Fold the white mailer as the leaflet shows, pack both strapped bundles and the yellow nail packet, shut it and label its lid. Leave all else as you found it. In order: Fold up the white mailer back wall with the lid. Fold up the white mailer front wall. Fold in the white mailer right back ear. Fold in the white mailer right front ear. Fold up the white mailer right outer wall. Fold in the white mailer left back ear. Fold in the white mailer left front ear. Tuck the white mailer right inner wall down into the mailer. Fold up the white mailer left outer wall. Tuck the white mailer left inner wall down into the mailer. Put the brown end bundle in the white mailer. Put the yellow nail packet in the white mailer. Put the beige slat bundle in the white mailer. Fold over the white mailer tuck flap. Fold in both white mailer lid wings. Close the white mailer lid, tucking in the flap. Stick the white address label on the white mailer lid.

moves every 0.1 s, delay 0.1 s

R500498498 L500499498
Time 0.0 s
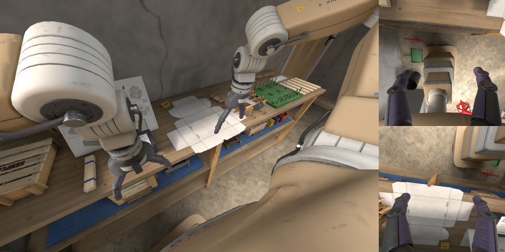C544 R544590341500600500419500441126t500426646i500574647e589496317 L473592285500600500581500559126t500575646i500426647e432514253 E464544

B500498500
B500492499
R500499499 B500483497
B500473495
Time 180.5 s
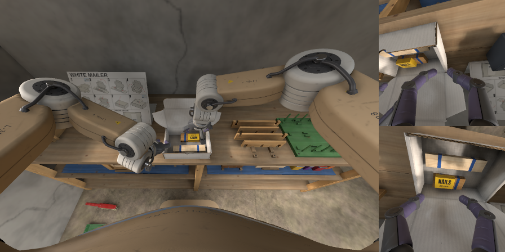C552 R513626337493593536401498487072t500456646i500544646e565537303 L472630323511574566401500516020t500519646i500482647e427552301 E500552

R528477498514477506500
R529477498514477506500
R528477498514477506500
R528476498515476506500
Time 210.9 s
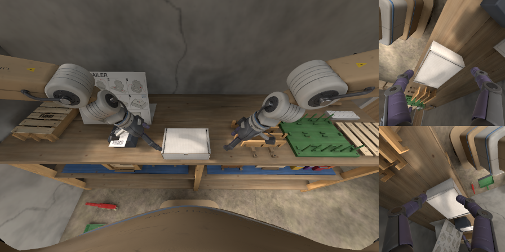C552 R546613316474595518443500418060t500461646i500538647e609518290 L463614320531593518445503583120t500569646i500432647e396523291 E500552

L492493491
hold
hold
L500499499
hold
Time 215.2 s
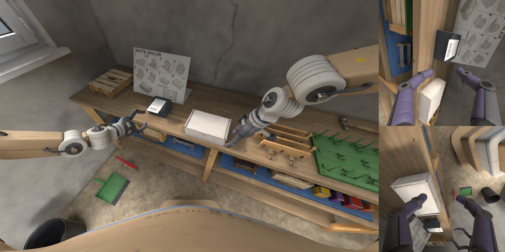C552 R547612317476596517443500418060t500461646i500538647e609517291 L443629358539544581498413549043t500535646i500476647e380558277 E500552

L489509523522511504500t500488500
L494505514515507503500t500498499i500507498
Lt500496500i500501500
L500499501503501500500t500497499i500504499
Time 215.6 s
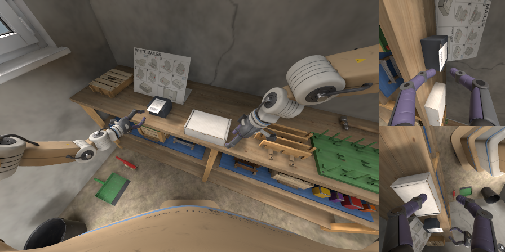C552 R547612317476596517443500418060t500461646i500538647e609517290 L439633367549525584508403524028t500525646i500481646e388571277 E500552

Lt500491498i500509497
Lt500499500i500501500
Lt500501501i500496501
Li500493502
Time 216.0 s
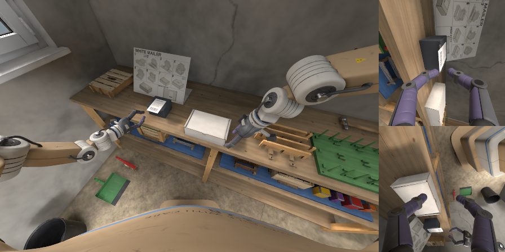C552 R547612317476596517443500418060t500461646i500538647e609517290 L439633367549524584508403523021t500521645i500484645e389573277 E500552

L502499500
L503500503
L506503509
L511507516500501500500
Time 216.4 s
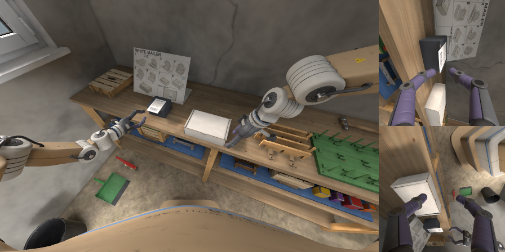C552 R547612317476596517443500418060t500461646i500538647e609517291 L439633368549524584508403523026t500522646i500479646e390573277 E500552

L514509519
L513508519
L511505518500500501500
L510503515
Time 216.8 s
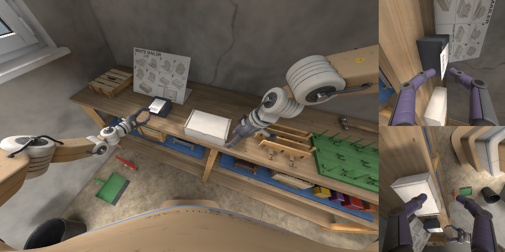C552 R547612317476596517443500418060t500461646i500538647e608517290 L444637376551524583508403523026t500522646i500479646e399579281 E500552

L508501511
L506500506
L503499503
hold
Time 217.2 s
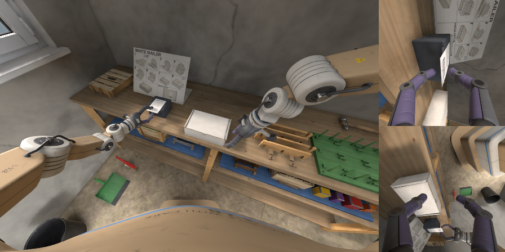C552 R547612317476596517443500418060t500461646i500538647e608517290 L447639381550524583509403523026t500522646i500479646e407582283 E500552

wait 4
L500497499
hold
hold
L501497498
hold
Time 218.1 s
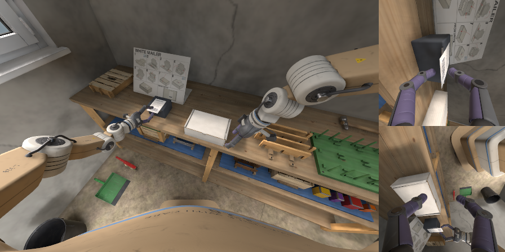C552 R547612317476596517443500418060t500461646i500538647e608517290 L447638381550524583509403523026t500522646i500479646e407582283 E500552

Rt500506500i500494500 Lt500495500i500504500
Rt500512500i500488500
Rt500512500i500488500 Lt500495500i500504500
Rt500513500i500488500 Lt500495500i500504500
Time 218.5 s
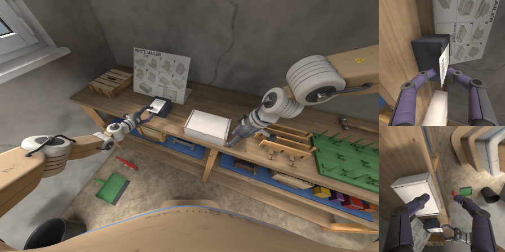C552 R547612317476596517443500418045t500469646i500531647e608517290 L447638381550524583509403523019t500517646i500482646e407582283 E500552

Rt500513500i500488500 Lt500495500i500504500
Rt500513500i500488500 Lt500495500i500504500
Rt500503500i500494500 Lt500495500i500504500
Rt500505498i500492498 L500498498t500495500i500504500
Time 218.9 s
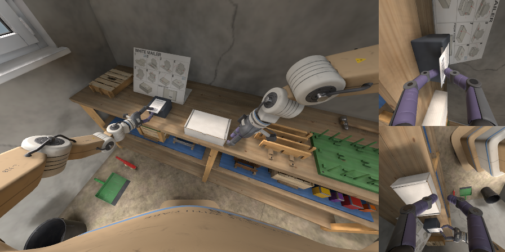C552 R547612317476596517443500418016t500485647i500517647e608517290 L447638381550524583509403523009t500512646i500486646e407582283 E500552

Rt500504500i500495500 Lt500495500i500505500
Rt500505498i500494498 Lt500495500i500505500
Rt500508497i500489496 Lt500499500i500505500
Rt500502499i500497499 Lt500501499i500505500
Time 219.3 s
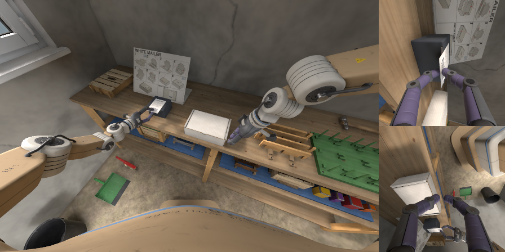C552 R547612317476596517443500418006t500489645i500511646e608517290 L447638381550524583509403523000t500507647i500491647e407582283 E500552

Rt500505499i500493498 Lt500495498i500504498
Rt500498501i500501501 Lt500490495i500511494
Rt500503499i500494498 Lt500485493i500517490
Rt500496502i500504502 Li500519490
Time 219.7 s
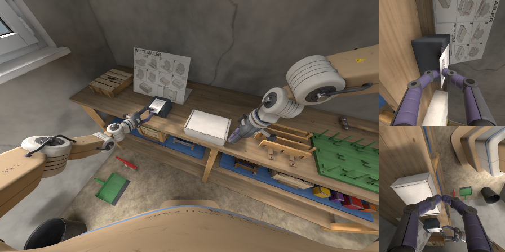C552 R547612317476596517443500418000t500491644i500507645e608517290 L447638381550524583509403523000t500507646i500493646e407582283 E500552

hold
Ri500505502 Li500518491
hold
Li500517491
hold
